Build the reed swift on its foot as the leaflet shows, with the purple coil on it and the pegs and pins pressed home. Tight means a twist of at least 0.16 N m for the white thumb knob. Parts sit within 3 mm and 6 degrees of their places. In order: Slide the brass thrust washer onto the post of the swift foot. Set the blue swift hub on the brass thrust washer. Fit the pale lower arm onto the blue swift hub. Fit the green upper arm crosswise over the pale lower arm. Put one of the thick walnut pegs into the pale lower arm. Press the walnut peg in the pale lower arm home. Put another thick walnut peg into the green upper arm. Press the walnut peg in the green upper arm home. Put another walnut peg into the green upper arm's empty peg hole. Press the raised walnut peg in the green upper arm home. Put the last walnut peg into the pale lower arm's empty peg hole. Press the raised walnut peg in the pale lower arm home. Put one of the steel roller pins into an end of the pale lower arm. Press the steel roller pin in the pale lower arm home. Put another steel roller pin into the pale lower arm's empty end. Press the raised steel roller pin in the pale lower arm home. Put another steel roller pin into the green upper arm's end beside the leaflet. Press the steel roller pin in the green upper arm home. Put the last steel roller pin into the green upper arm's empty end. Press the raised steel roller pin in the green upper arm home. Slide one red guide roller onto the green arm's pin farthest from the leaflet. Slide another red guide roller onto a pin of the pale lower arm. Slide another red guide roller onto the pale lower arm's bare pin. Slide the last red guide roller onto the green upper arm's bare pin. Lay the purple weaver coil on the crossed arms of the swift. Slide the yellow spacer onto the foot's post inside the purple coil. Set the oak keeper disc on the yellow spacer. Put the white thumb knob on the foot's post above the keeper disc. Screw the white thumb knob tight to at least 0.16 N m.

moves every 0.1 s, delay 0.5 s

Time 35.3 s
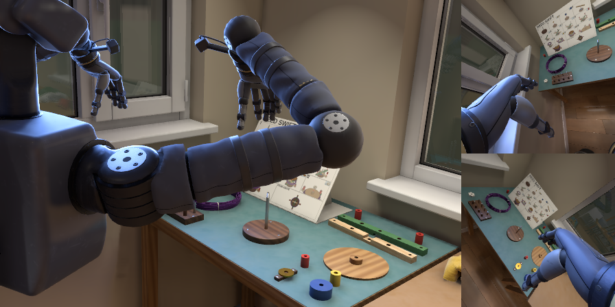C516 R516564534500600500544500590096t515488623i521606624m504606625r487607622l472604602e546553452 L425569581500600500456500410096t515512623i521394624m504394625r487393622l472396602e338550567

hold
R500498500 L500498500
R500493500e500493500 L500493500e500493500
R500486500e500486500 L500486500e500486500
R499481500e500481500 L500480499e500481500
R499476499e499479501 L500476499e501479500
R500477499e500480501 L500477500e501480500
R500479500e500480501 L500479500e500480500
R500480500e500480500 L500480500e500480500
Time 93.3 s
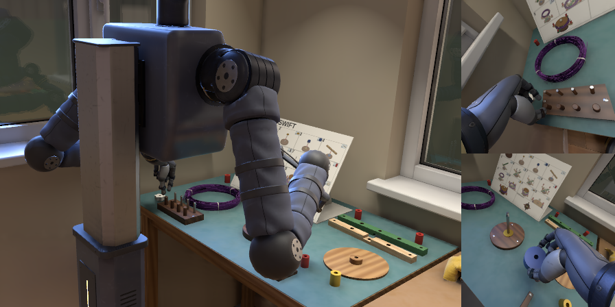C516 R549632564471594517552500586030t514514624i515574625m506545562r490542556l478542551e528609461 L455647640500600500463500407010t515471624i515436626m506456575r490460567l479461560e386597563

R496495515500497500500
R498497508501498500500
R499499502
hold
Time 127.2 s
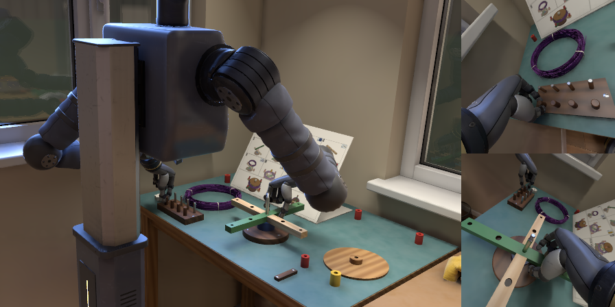C516 R541649605481597484435500576025t516519624i516575626m506543571r490541561l478541555e559600519 L455654639500600500463500407001t515466624i516444626m506456572r490460563l479460557e385596564

R500497500 L500497500t502489497m500500497r500499498l500499498
R500492500 L500491500
R500486499500502499500 L501484499500502500500
R500481497500504499500 L503476498500504500500m500499498r500499499l500499499
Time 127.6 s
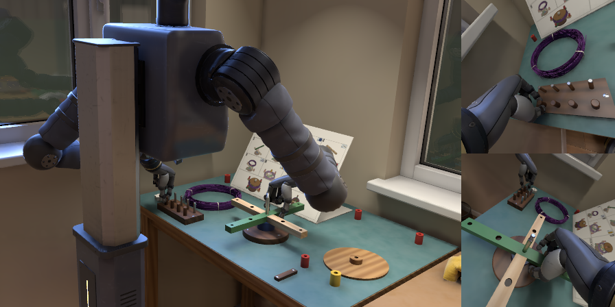C516 R541649605481597484435500576026t515518624i515575626m506543574r490540565l479539558e559600519 L455654639500600500463500407000t515465624i516443626m506456569r490460561l479460555e385596564

R502481493500508498500 L513471495500508500500
R504485487500513497500 L526471489500513500500
R505490481501517496500 L538475486500516500500r499499499
R505493478501518496500 L546480487500518500500
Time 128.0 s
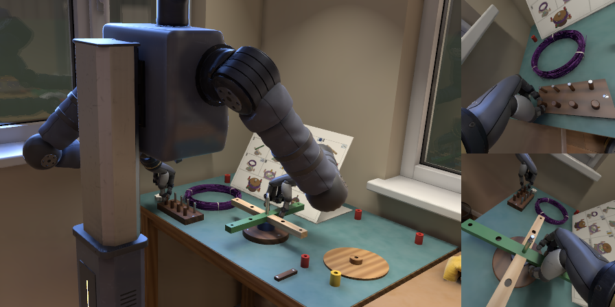C516 R541648605481597484435500576026t515518624i515575626m506543574r490540566l478539560e559599519 L455654639500600500463500407001t515465624i516443626m506456566r490459558l479459552e385596564

R506494478501518496500 L549484485500518500500
R506496478500518496500 L548487481500518500500e527520534
R506497477500518496500 L547490477499518500500e530519530
R505498477501518496500 L546493476499518500500
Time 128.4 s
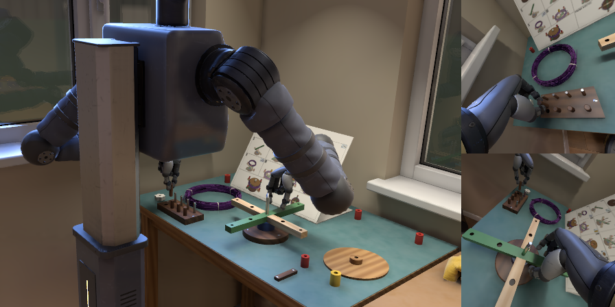C516 R542640602483598486445502584026t515518624i515575626m506543574r490540566l478539560e562599512 L461641637500600500452500412001t515465624i516443626m506455563r490458557l478458551e382595570

R506499477501518496500 L547495477500518499500
R506500477500518496500 L548496479500518499500
R506501477500518496500 L548498481499517500500
R506502478500518495500 L547501482499517500500
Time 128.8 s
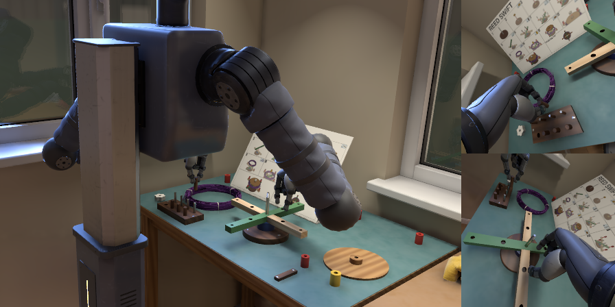C516 R545637593486599492471504596026t515518624i515575626m506543574r490540566l478539560e561601496 L482634630500600500430500428001t515465624i516443626m506455563r490458556l478458551e391604586

R506504478500517495500 L542504483500516499500
R504506479501517496500 L533508486500513499500
R503508483501516496500 L521511490499508499500
R502510488500513497500 L509512496499504499500
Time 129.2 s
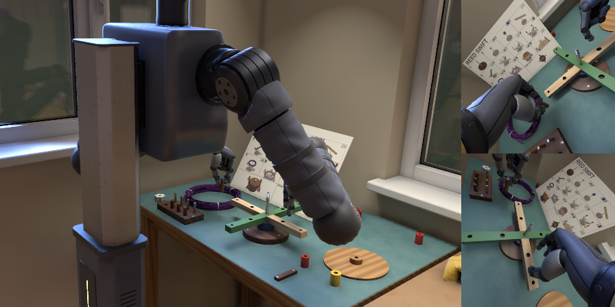C516 R548637583491600497499503600026t515518624i515575626m506543574r490540566l478539560e558603482 L503631621500600500413500450001t515465624i516443626m506455563r490458556l478458551e408612596

R501511494500509498500e490503494 L501510499
R501513498
R500511499 Lt503490497r500499499
hold
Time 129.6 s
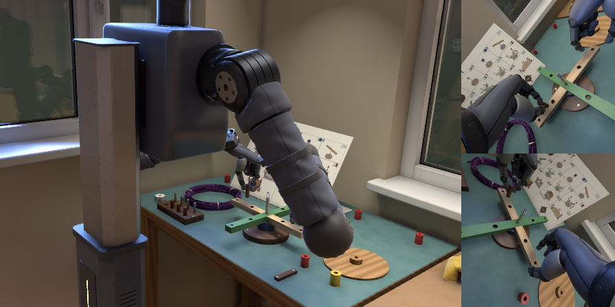C516 R551638574496600499522502597026t515518624i515575626m506543574r490540566l478539560e551604471 L520633614500600500405500470001t515465624i516443626m506455563r490458556l478458551e424615603

R500501500
hold
L500500501t501491498i501510497
Lt500494499i500507498r500500501l500501500
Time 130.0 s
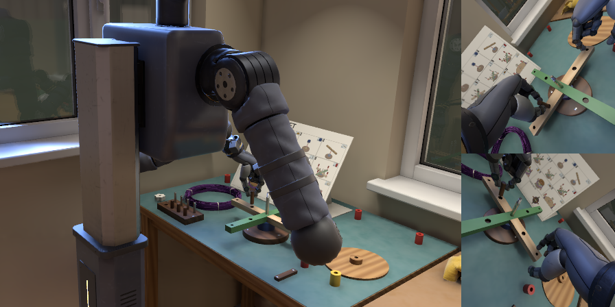C516 R552643570500600501539499592026t515518624i515575626m506543574r490540566l478539560e546605467 L524637613500600499403500476001t515465624i516443626m506455563r490458556l478458551e425615603

Lt500495499i501506498m500501502r500501502l501501502
Lm500501503r500501503
Lm500501503l501501502
R499500500 L500501500m500500502r500501502l500501502
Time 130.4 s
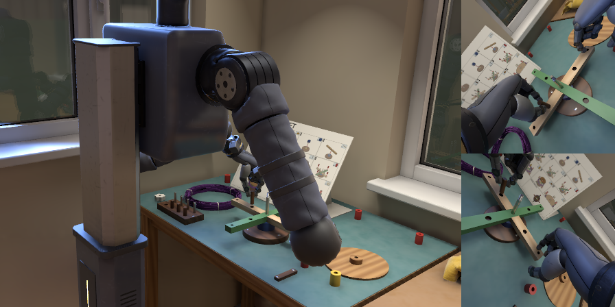C516 R552645570500600500539500592026t515518624i515575626m506543574r490540566l478539560e545605467 L524637613501600499403500475001t517465624i516444626m506455563r490457556l478458551e425615603

R498500500499500500500 L501503501499500501500
L501505501
L501505501499500501500
R500501501 L500504501
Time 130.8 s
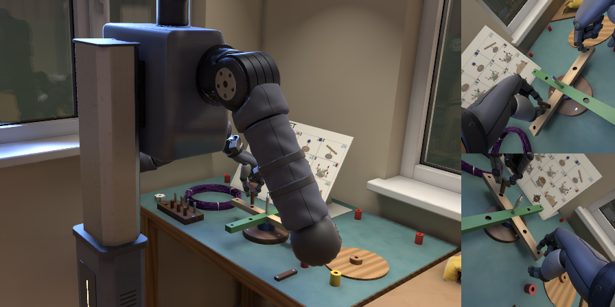C516 R552645570500600500539500592026t515518624i515575626m506543574r490540566l478539560e545605467 L524637613501600499403500475002t517466625i516443626m506456565r490458558l479459553e425615603

R500502500 L500503500
L500503500
R500501500 L500503500t499495499m500500501r500500501
R500501500
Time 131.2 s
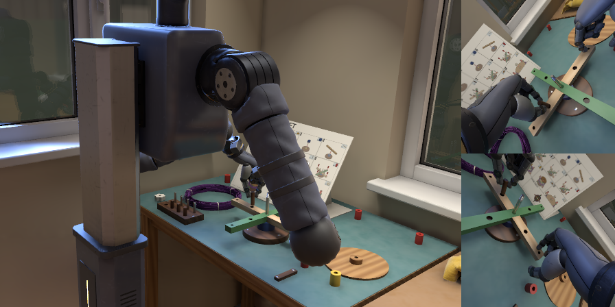C516 R551645570500600499539501592026t515518624i515575626m506543574r490540566l478539560e545605467 L524638613500600499403499475002t517466625i516443626m506456567r490459560l478460554e425615603

L499502500
hold
hold
L500501500
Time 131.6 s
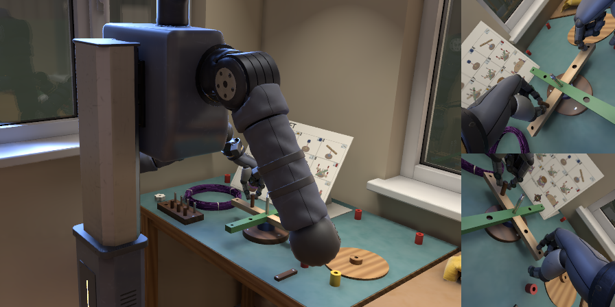C516 R551645570500600499539500592026t515518624i515575626m506543574r490540566l478539560e545605467 L524640613499600498403499475001t517466625i516443626m506456567r490459560l478460554e425615603

R500501500i500500499
Lt501494498
hold
hold
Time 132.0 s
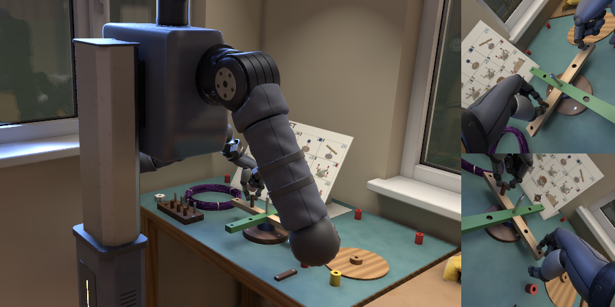C516 R551645570500600500539500592026t515518624i515575626m506543574r490540566l478539560e545605467 L524641613499600498403499475001t515466625i517444626m506456568r490459561l478460555e425615603

R500500500 L500500500t501497499i500503499
R500499500i500500501 L500499500t500500501i500501500
Lt500502500i500498500
L500498500t500503500i500497500
L500494500t500504500i500496500
L500489500t500505500i499493500m500500502r500500501l500500501
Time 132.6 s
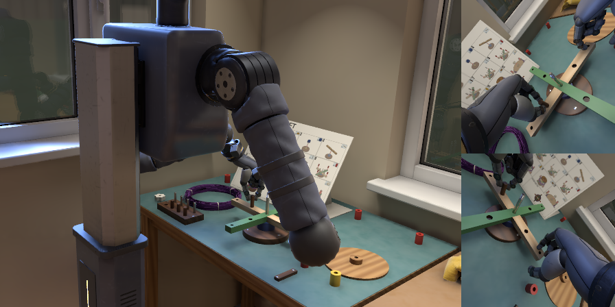C516 R551646570500600500539500592026t515518624i515575625m506544574r490540566l478539560e545605467 L524641613499600498403499475000t516465625i517444626m506456568r490459561l478460555e425615603

L497486499t500502500r500501503l501501502
L494486498m500500502l501501504
L490491497m500500502r500501503l501501503
L488498496m500500502r500500502
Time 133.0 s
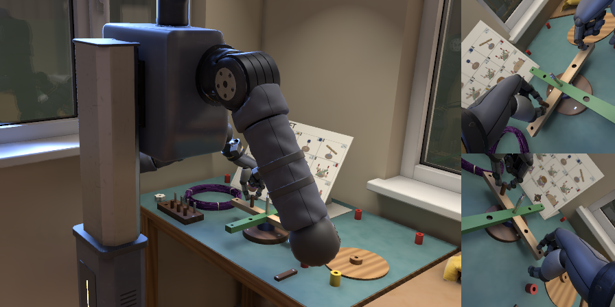C516 R551645570500600499539500592026t515518624i515576626m506543574r490540566l478539560e545605467 L524640613499600498403499475004t515468625i516443626m506456568r490459561l478460555e425615603

L492503497m500500502r500500502l500500501
L498506499m500500502l500500501
R500501500 L500508501m500500502
L500509502
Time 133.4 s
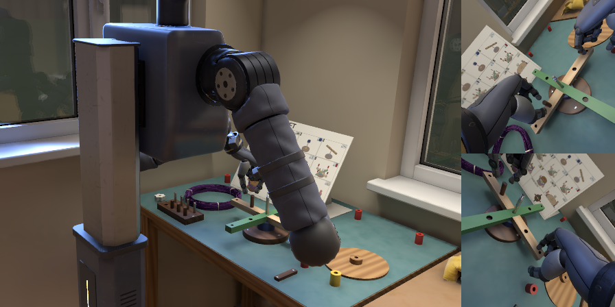C516 R551645570500600500539500592026t515518624i515576626m506543574r490540566l478539560e545605467 L522634613499600498403499475010t515471625i516436626m506456570r490460563l479461558e425615604

R500502500 L499510502i499500500m500500501
R500504500 L499510501
L499511501
R501505500 L500511501i499498500
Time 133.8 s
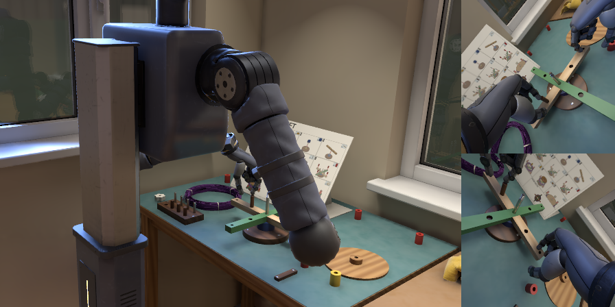C516 R551645570500600500539500592026t515518624i515576626m506543574r490540566l478539560e545605467 L520636612499600498403499475010t515471625i516436626m506456572r490460566l479461559e422615603

L499511500499500502500
R500505499 Li499496501
hold
Ri501499500 Li499495502
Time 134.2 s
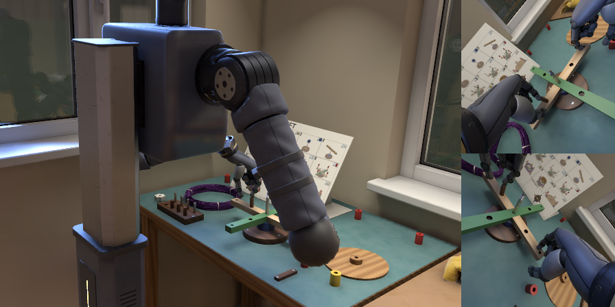C516 R551645570500600500539500592026t515518624i515575626m506543574r490540566l478539560e545605467 L520638612500600498403500475010t515471625i515437625m506456574r490460566l479461559e421614602

Ri501499499 Li499494502
hold
Li499494502
Li499494502
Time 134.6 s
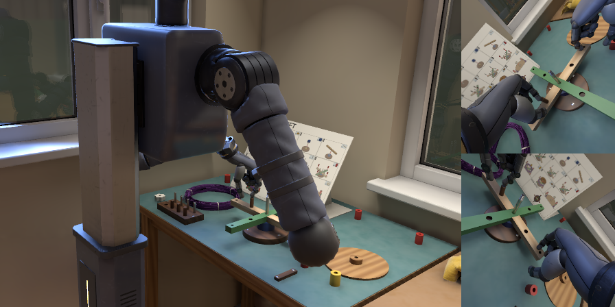C516 R551646570501600501539499592026t515518624i515576626m506543574r490540566l478539560e545605467 L520638612501600498403501475009t515471625i516438624m506456574r490460566l479461559e420614602

Ri500499501 Li499493502
R500503500 L498508500
R500501500 L499505500
R500500500 L499502500i499494501
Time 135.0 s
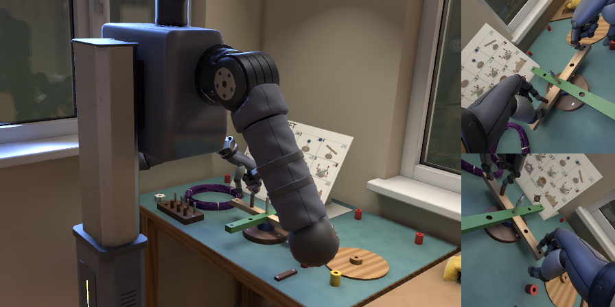C516 R551646570501600501539499592026t515518624i515575624m506544574r490540566l478539560e545605467 L520638612502600498403501475009t515471625i515438625m506456574r490460566l479461559e420614602

R500498500 L499498500
L500498500
Ri499501500 Li499499500
Li500503499
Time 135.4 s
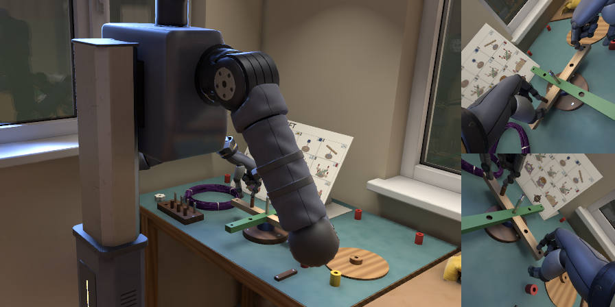C516 R551645570500600501539499592026t515518624i515575625m506544574r490540566l478539560e545605467 L520638612501600498403501475010t515471625i515436626m506456574r490460566l479461559e420614602

Ri500501500 Li501505499
R500499500t500505500i500496500 L500499500
R500495500t500508500i500491500 L500495500
R498490500500499500500t501505499i501495499m500500499r500500499l500500499 L498490500500499500500
